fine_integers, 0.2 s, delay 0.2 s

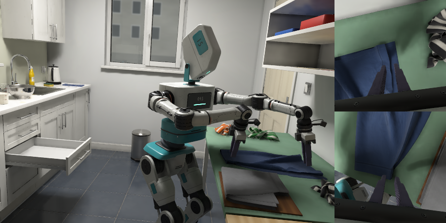R 398 13 878, -28 25 -93, 70 -61 -37, 26. L 688 244 876, 17 16 -97, 66 -75 -1, 24. Base. Camera 1149 -1155 1353, -73 66 -20, 66 75 7
39785,1340,87765,-25394,-11480,2180,2635,68816,24368,87557,-28332,-10771,-3404,2442,0,0,0

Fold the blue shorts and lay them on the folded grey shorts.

39778,1354,87743,-25384,-11485,2161,2635,67316,25370,86297,-28325,-10704,-3536,3105,0,0,-3
